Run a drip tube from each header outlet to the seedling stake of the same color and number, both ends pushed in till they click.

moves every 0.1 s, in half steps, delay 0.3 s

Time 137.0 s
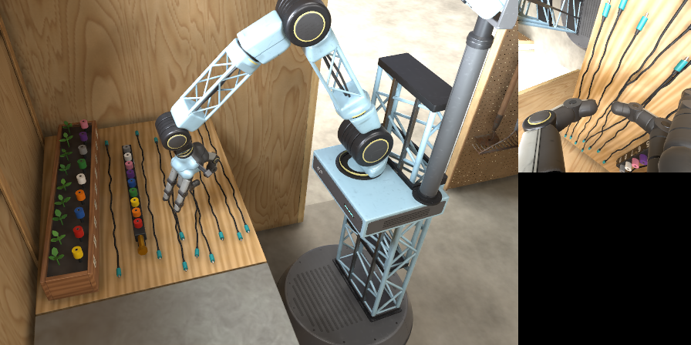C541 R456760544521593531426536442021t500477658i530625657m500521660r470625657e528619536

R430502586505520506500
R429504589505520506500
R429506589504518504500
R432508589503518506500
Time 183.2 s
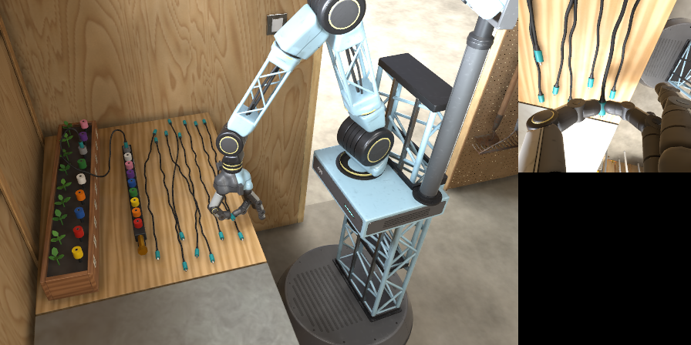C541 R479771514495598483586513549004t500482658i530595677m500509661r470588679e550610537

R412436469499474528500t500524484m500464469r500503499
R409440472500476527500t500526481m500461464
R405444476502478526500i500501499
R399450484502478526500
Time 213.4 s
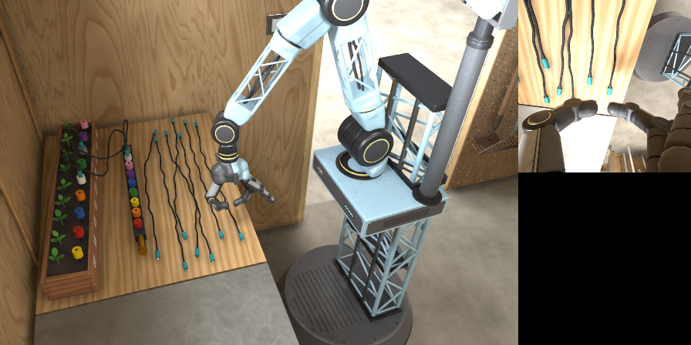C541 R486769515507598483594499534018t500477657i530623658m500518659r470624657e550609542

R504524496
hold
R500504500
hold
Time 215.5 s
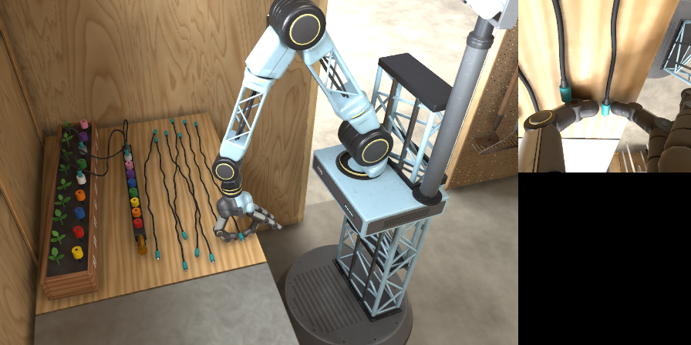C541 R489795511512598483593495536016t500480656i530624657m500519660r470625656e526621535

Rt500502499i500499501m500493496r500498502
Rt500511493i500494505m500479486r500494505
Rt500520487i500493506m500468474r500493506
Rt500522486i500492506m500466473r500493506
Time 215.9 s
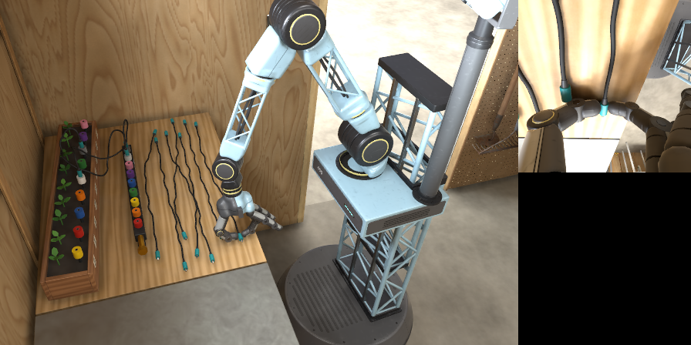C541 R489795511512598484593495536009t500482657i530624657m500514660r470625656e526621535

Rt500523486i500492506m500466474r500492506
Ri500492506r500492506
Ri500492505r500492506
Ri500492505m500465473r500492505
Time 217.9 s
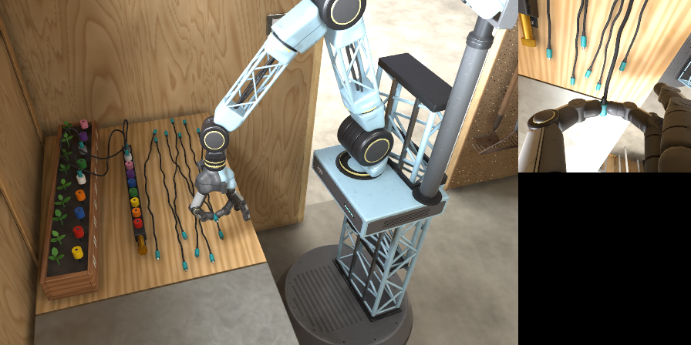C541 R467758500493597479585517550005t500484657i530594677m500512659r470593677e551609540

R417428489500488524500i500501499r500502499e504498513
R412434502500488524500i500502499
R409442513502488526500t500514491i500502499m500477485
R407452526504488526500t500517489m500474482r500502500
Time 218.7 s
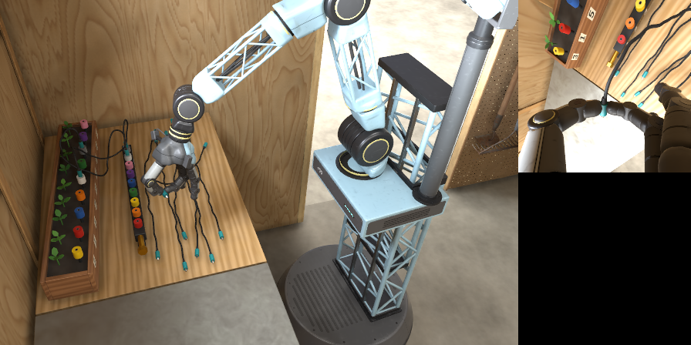C541 R431730499465591476564541565005t500484657i530594676m500512660r470595676e550609543

R423500581513494520500t500524483m500463471
R427504586515496519500
R431506587515496519500
R432506589515496519500
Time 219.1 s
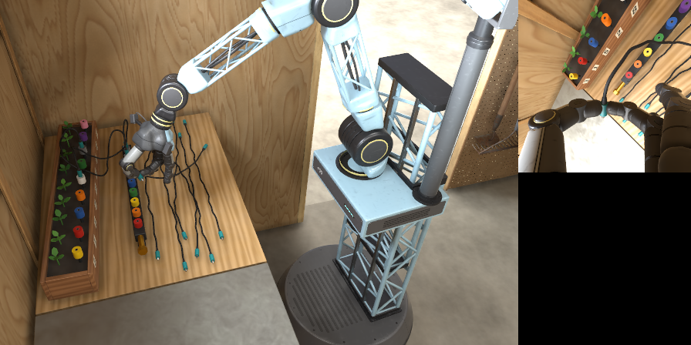C541 R413727514454587481554545571004t500484657i530595676m500512659r470595677e543611545

R434508590515498519500
R435508592516500518500
R438506592518500519500
R439508594518500519500
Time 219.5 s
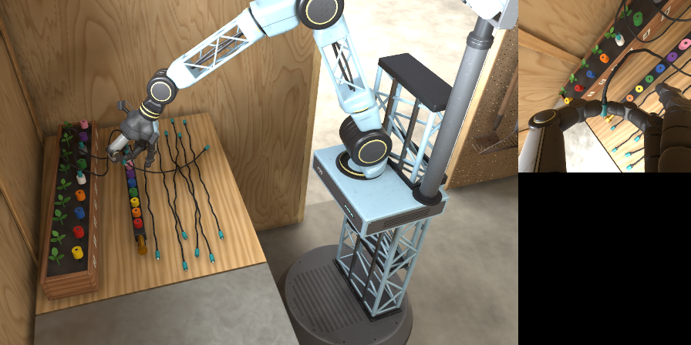C541 R397728532444582488546543578004t500484657i530595676m500512660r470595677e536614549

R442508596519500521500
R445510597519500521500
R447510597520500522500
R453510600520502522500
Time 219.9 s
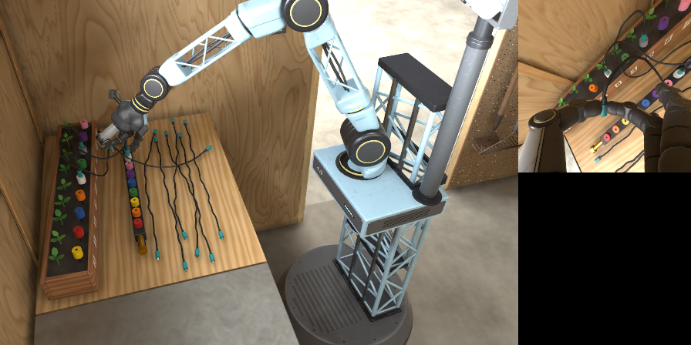C541 R384729552434575497540539583004t500484657i530594676m500512660r470595677e528618553

R456510600522502524500
R457512601522502524500e462526527
R459514603522504524500e458530522
R457516601523504525500
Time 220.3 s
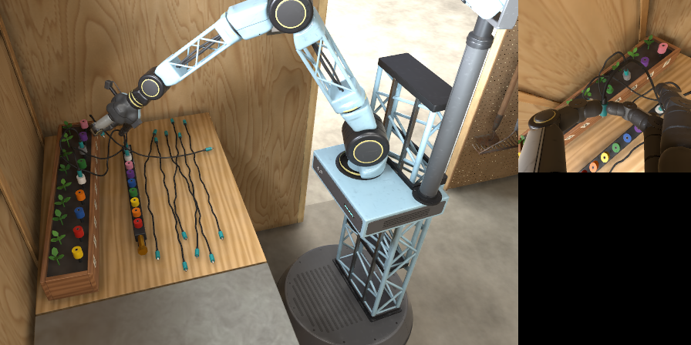C541 R373731573424564507535532588004t500484657i530594676m500512660r470595677e521622560

R459518603526504525500
R453522600527504527500
R445524594527504527500
R439532591527504527500
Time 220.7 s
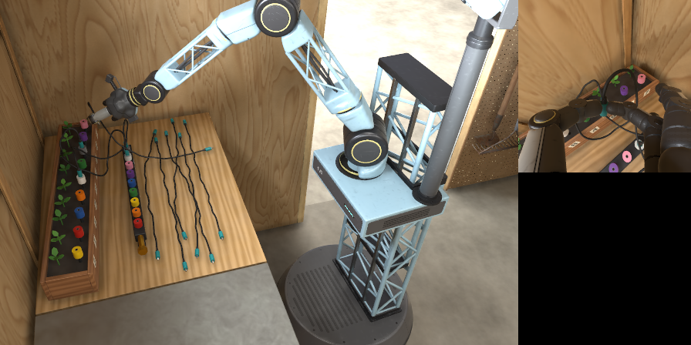C541 R363733594414549517532523592004t500484657i530594676m500512660r470595677e511629566

R435538586528504528500e415590510
R437544574526504525500e416596506
R444550554522504521500e425594504
R457546539515504516500e440582506
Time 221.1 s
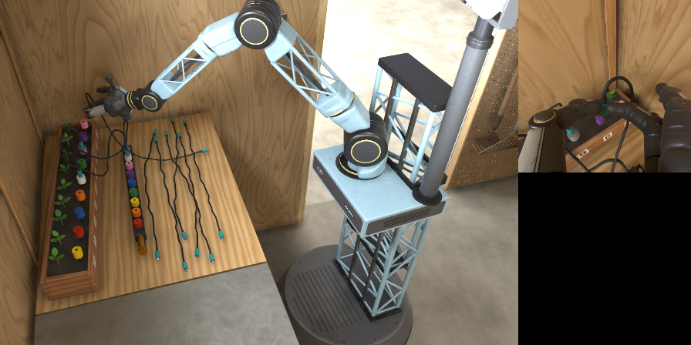C541 R351738614408529527531510595004t500484657i530594676m500512660r470595677e496644570

R471542524509502510500t500525483m500462469e457564504
R481532512505500506500
R488520505t500524484i500499500m500463471
R494510503t500521486i500496502m500467475r500497501
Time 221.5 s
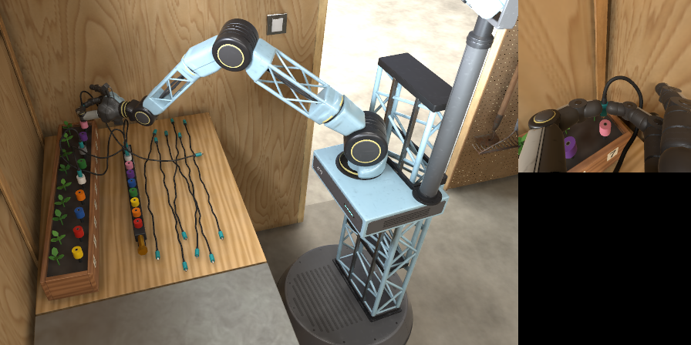C541 R340747625406513531532501595004t500484657i530594676m500512660r470595677e483661571

Rt500518489i500492503m500471480r500494502
R501502499501502501500t500515491i500492503m500475484
Rt500512493i500497501m500479487r500496501
R500502500500500500500i500503499r500501500
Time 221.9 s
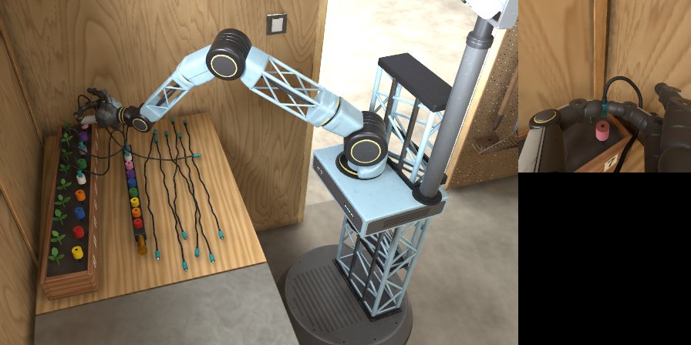C541 R338751627406511531531500595004t500485658i530592677m500512660r470593677e481664572

Ri500505498r500503499
Ri500505498r500504498
hold
R503510500i500503499r500502499
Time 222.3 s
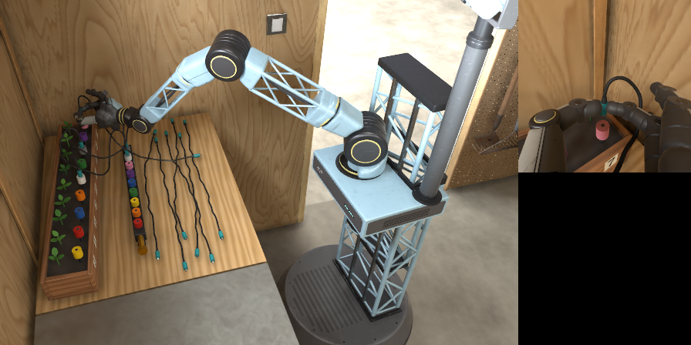C541 R338751627406510532532500595005t500484658i530589679m500512661r470590678e481664572

R504520502
R503524500
R500518500501500501500
R500512500
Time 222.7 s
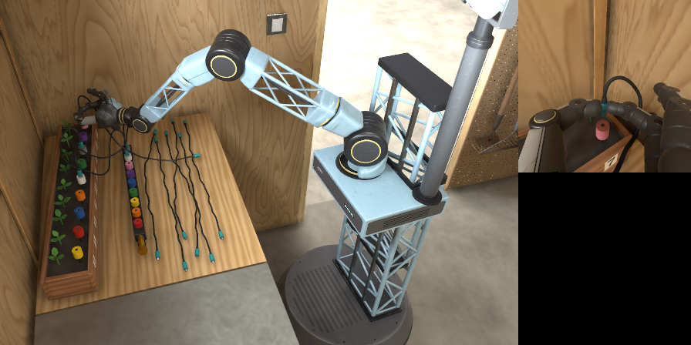C541 R339752627406511532532500595005t500484658i530593677m500512661r470593677e481665572

R501514501
R500514500
R499514501t500515491m500476484r500501500
R499512501t500518489i500501499m500472481
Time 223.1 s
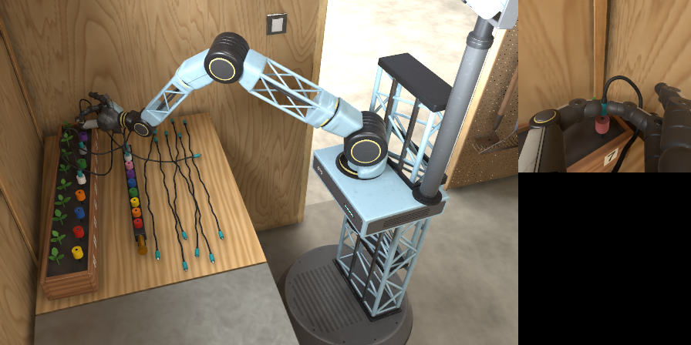C541 R339755627406510531532499595005t500484658i530594677m500512661r470594677e480667572

R500512500t500520487m500469477
Rt500522485m500466473
Rt500524482m500463469
Rt500525482m500462468
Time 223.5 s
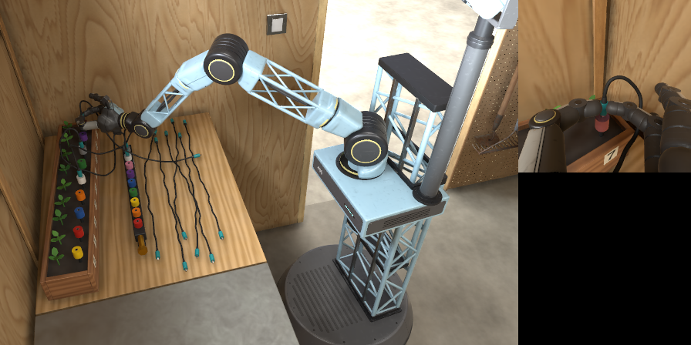C541 R338757627406511532532500595005t500484658i530594676m500512660r470595676e479668573

hold
hold
R500512500
R500518500
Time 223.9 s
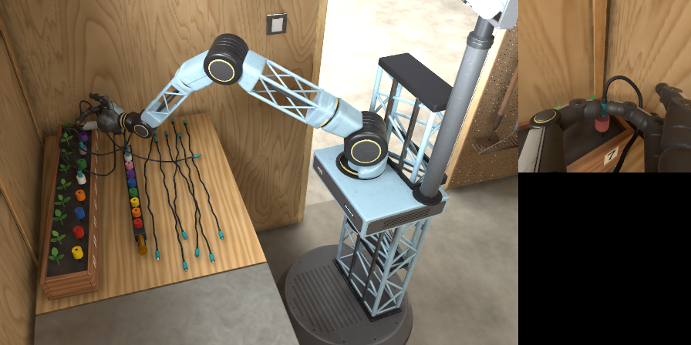C541 R338757627406510532532500595004t500484658i530595676m500512660r470595676e479668572

R501524499
R500528500
R500532500
R500532500
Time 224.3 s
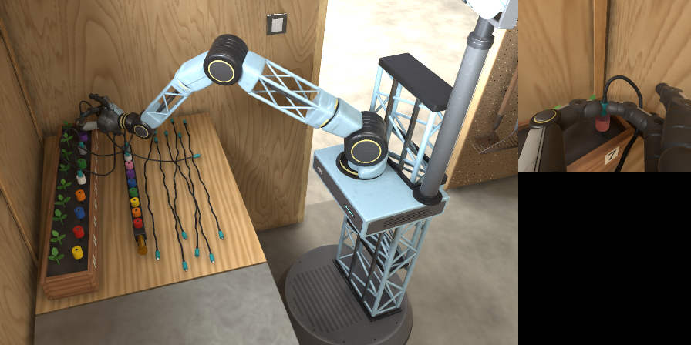C541 R338757627406510532532500595004t500485658i530595676m500512660r470595676e479669573

hold
R503520500
R503510500
R500506500
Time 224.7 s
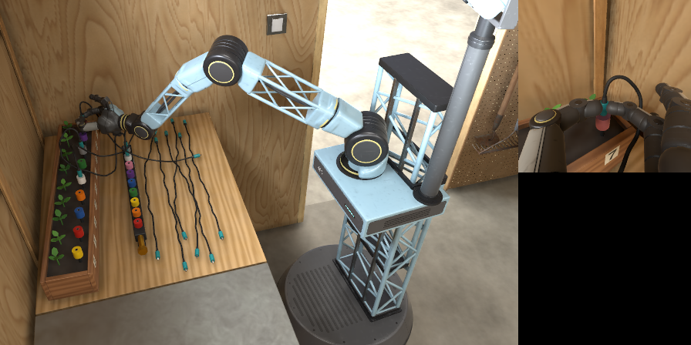C541 R338758627406510532532500595004t500485658i530595676m500512660r470595676e478670573

R500502500
R500500500
hold
hold
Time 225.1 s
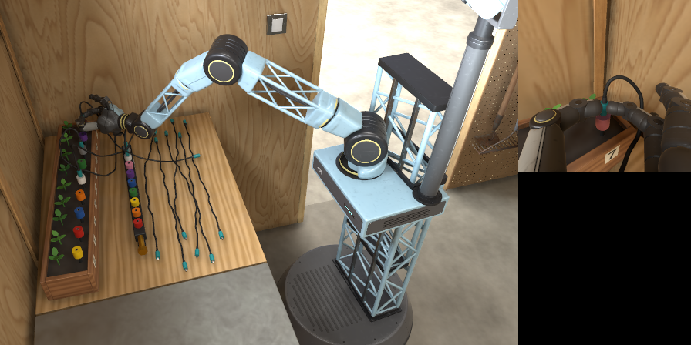C541 R338758627406511532532500595004t500485658i530595676m500512660r470595676e479669573

R501512499
R503522500
R503534500
R503542500
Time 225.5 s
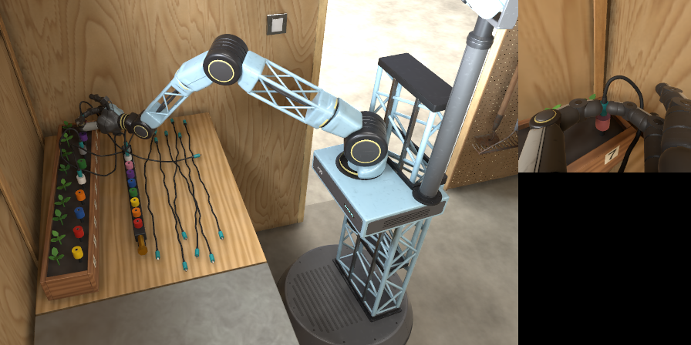C541 R338758627406510532532500595004t500485658i530595676m500512660r470595676e479669573

R501544499
R503532500
R503520500
R503508500e500500492
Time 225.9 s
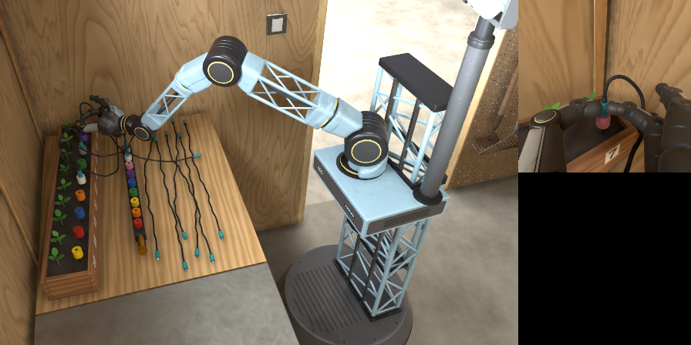C541 R338759627406509532532500595004t500485658i530595676m500512660r470595676e478670573

R503502500
R500498500501500501500
R501496501
hold
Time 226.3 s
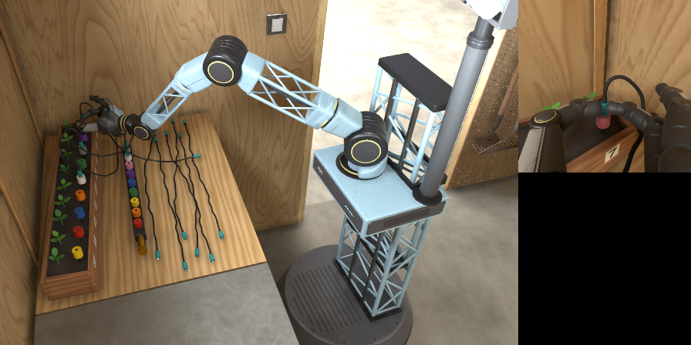C541 R338759627406511532532499595004t500485658i530595676m500512661r470595676e479670572

Rt500523484i500499501m500464471r500499500
Rt500525481m500461467
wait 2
Rt500523484i500503498m500465471r500504498
Rt500512491i500515492m500480485r500515492
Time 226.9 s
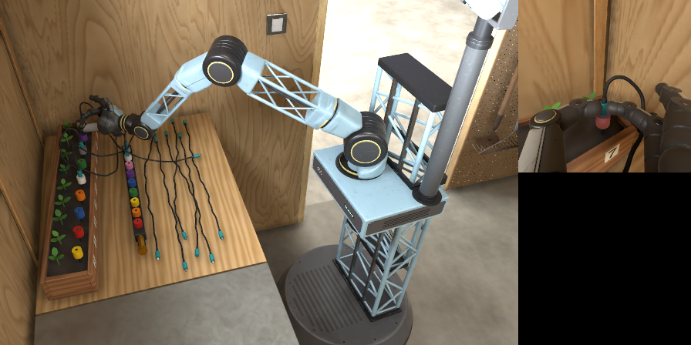C541 R338759627406511532532499595004t500485658i530594677m500512661r470594677e479669572

Rt500498498i500522488m500500496r500523487
Rt500493500i500521487m500508499r500520487
R501498499t500493500i500515489m500509500r500516489
Rt500494501i500506495m500509502r500510492
Rt500498500i500505496m500504501
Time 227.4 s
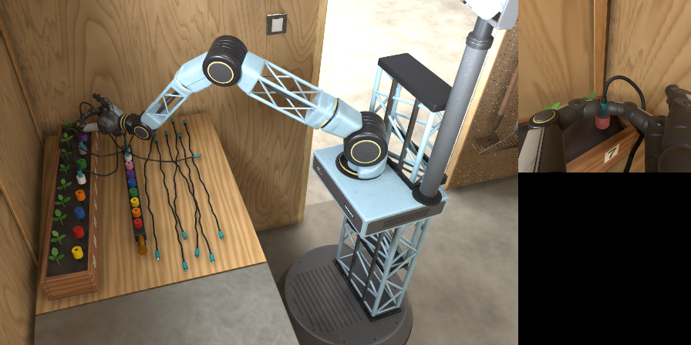C541 R338758627406510532532499595009t500481657i530616665m500514658r470614665e479669572

Ri500505496
R506502497t500498500i500504496m500503500r500501499
R519502494t500495500i500503497m500508500
R533488489499500496500t500491500i500504496m500512500
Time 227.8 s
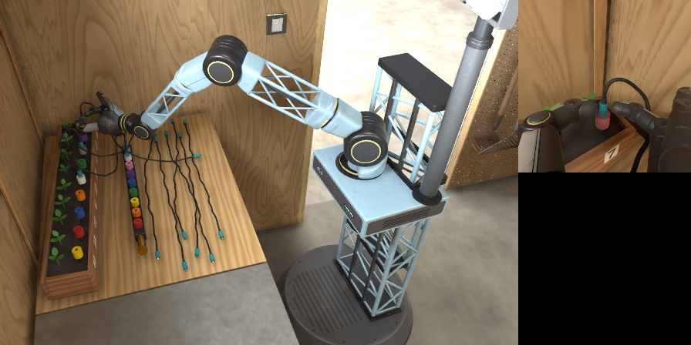C541 R338758627406510532532499595021t500477658i530621660m500521660r470624658e479669572

R545466484495500486500t500489500m500515500
R547440484491500476500t500488504m500517503
R546424485489500467500t500488509m500518509
R542418486488500463500t500489513m500520515
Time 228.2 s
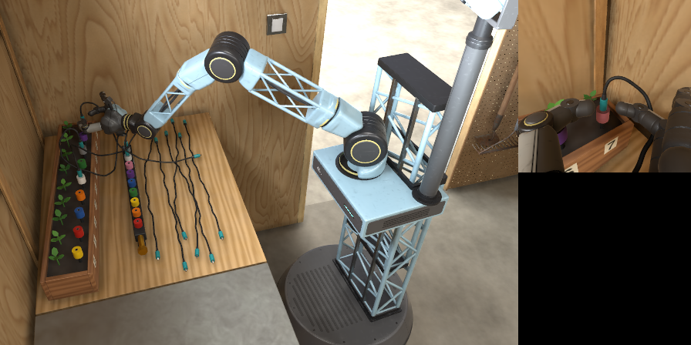C541 R343757625406513532532499595035t500471657i530621660m500530660r470624657e481666571

R542418486488500460500t500490513m500518515
R550432487490498460500m500512511
R564456485495496459500m500494503
R576486485499494457500m500487499
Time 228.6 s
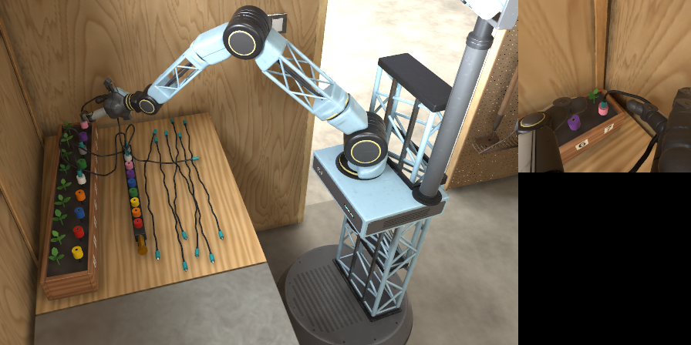C541 R353740622413540530532499595078t500455670i530622660m500556675r470625657e499641569

R581506485502492458500m500488498
R586522487502490458500
R588528487502488458500m500497499
R591532487500488459500
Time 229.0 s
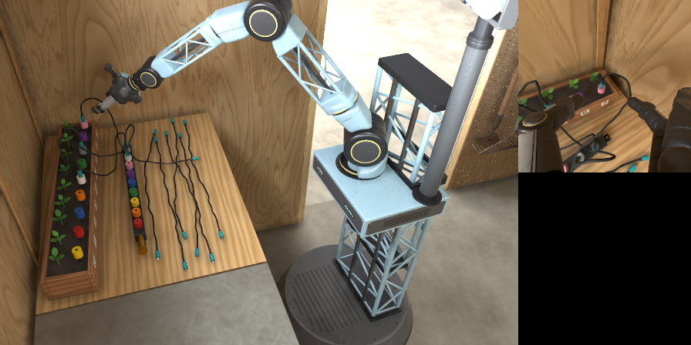C541 R369736619427563526527492596074t500451675i530622660m500549678r470625657e511630569

R591534490500488459500e530482524
R594538490499486460500e526486525
R595540494499486460500e520490522
R595542492498484459500
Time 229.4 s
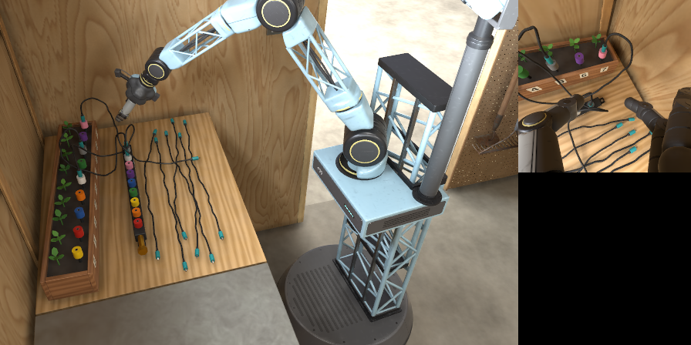C541 R386742616443579523517485597070t500452674i530622660m500546677r470625657e517625570

R595540492498484459500
R598542495496484460500t500503495i500503497m500497495
R599546496495484462500t500507490m500493490
R596548496493484460500t500510485m500491485
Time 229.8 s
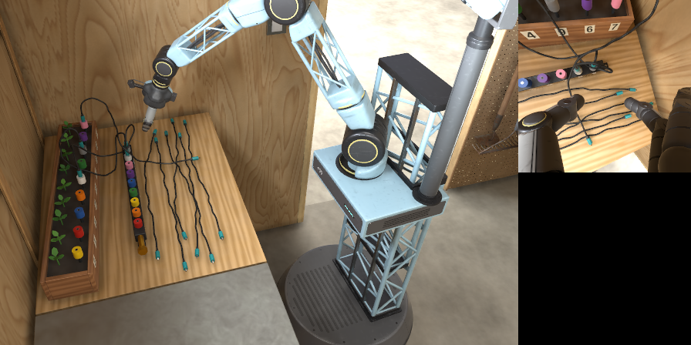C541 R409751614468593517500482598070t500452674i530622660m500545677r470625657e523622575

R595552494493484460500t500510488m500491489
R589556497493484463500t500508492m500491493
R584562497493484463500m500490498
R565564497494488470500t500503499m500490499
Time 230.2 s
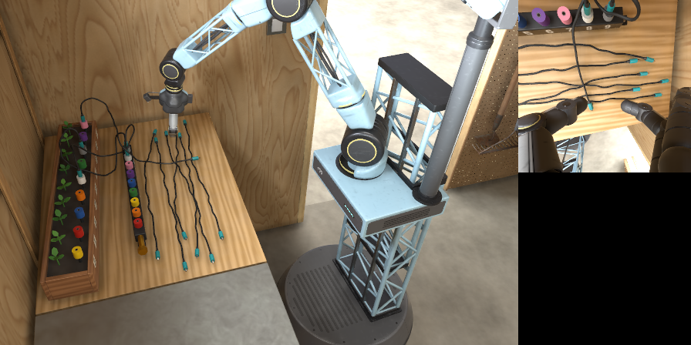C541 R430761613492599511485488598048t500463661i530621660m500535662r470625657e524622578

R540560499495492480500t500503501m500495500e466528523
R521550500498496489500t500505502m500495500e472524520
R508536500t500506501
R500520497
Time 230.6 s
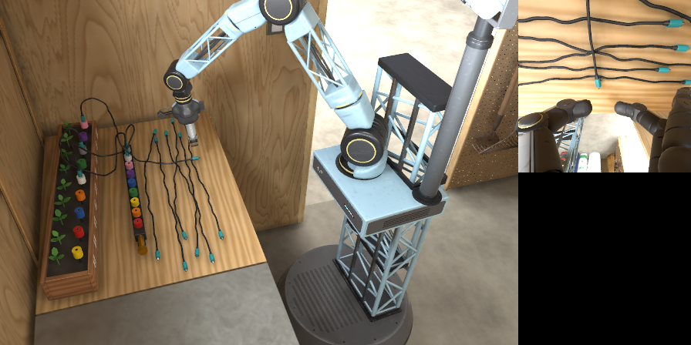C541 R444773613511599508474496597032t500469657i530621660m500524660r470625657e518627581

Rt500504500
Rt500499500
R500500500t500503498i500502498m500492497r500497502
Rt500501500i500504496m500500501r500501500
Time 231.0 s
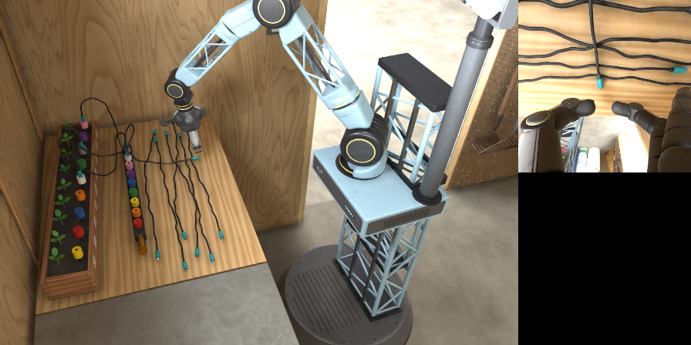C541 R445778613514599507474496596024t500474658i530621660m500521660r470625657e515629583

R497510497500496500500t500502499i500504496m500498499r500501500
R492526491501488501500t500501501m500504501r500502499
R488544487504480502500i500505496
R488552484504474502500
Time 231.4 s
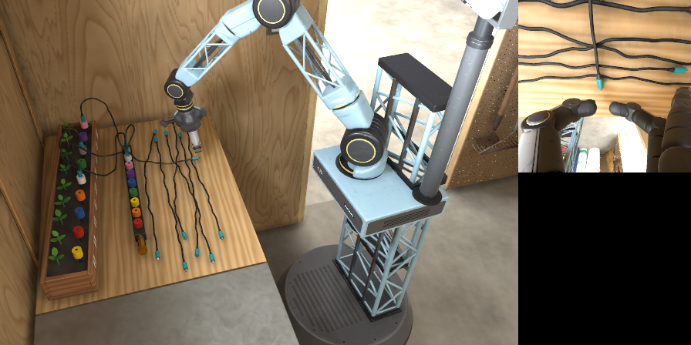C541 R445779613513599507473496596020t500476657i530620661m500518660r470625657e515630583

R489554485504478502500
R493548493
R497536497
R500524500
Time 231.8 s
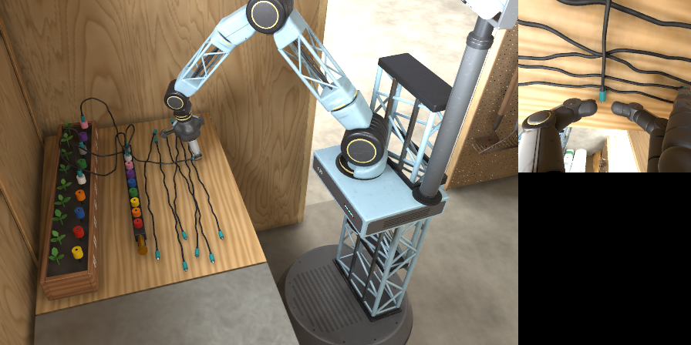C541 R442789610511599512458494591021t500476658i530623659m500521660r470625657e509634582

R500512500i500502498
hold
Rt500502500
Rt500505500m500497502
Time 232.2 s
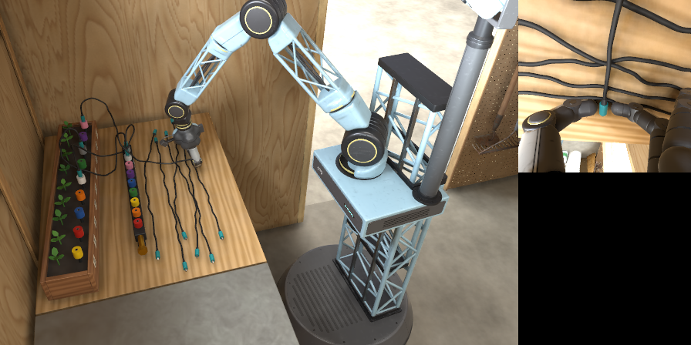C541 R442794610510599513457493590021t500476658i530623659m500521658r470625657e506637582

hold
Rt500504500m500502502
Rt500504500
hold
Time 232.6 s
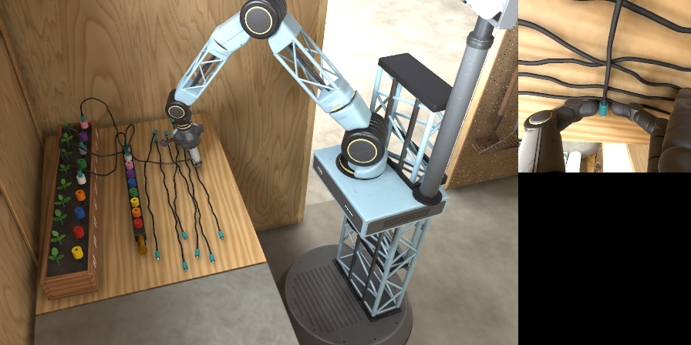C541 R442794610510599513458493590017t500480658i530622659m500520658r470625657e506637582

Rt500503500
Rt500503500
Rt500503500m500502502
Rt500503500
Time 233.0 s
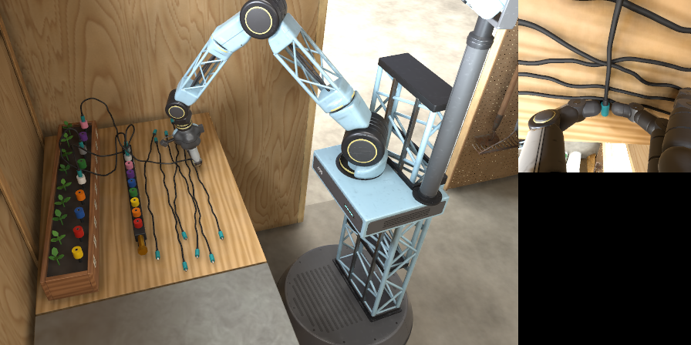C541 R442794609510599513457493590014t500483658i530622659m500521658r470625657e506637581

Rt500503500
Rt500503500
Rt500498500
Rt500507494i500500499m500487495r500498502
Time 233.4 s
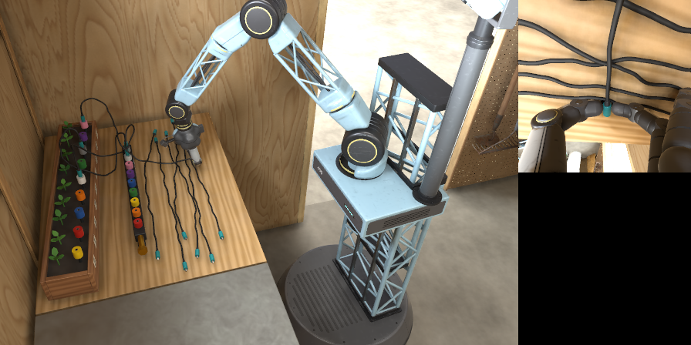C541 R442794609510599513457493590012t500486658i530622659m500521658r470625657e506637581

Rt500516488i500497502m500473485r500495504
Rt500522483i500494505m500465476r500491507
Rt500521485i500492507r500492506
Ri500491507m500466477r500492506
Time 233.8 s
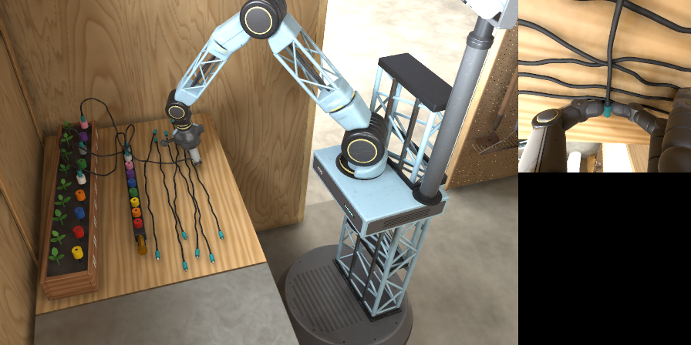C541 R442795610510599513458493590006t500489656i530621661m500518657r470622659e506637581

Rt500521485i500490508r500492505
Rr500492505
Rt500522485i500491507r500492505
Ri500490507m500465476r500492505
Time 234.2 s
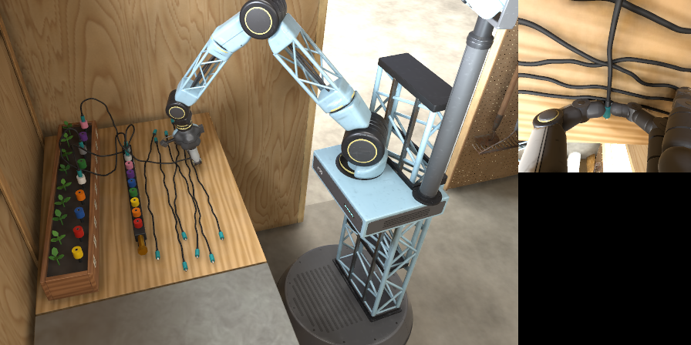C541 R442794610509599513458492590005t500489656i530619662m500518657r470612667e506636581

R501496499i500490508r500492505
R501486499t500522484m500465475r500492504
R501468499
R496446498499500501500i500493505m500464474
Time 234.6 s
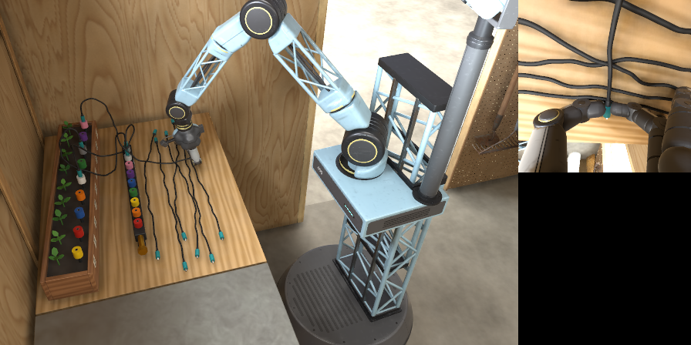C541 R442794610509599514458492590005t500490656i530617664m500518658r470602673e506636581

R482422501499504511500i500495503r500497501
R466408498499508523500e561450496
R453404499499510531500e565450494
R443408500500512535500i500497502e563456489
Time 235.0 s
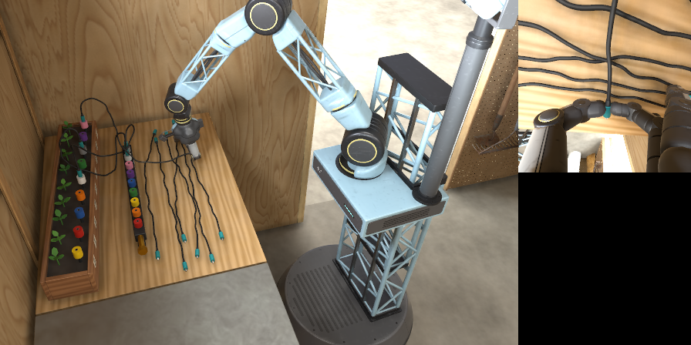C541 R441786609508599513458492590005t500490656i530608670m500518658r470597675e510633580

R436414499500512538500e556464487
R434416498500512538500e550468487
R434424498498512540500i500499500
R431434498498512540500i500501499
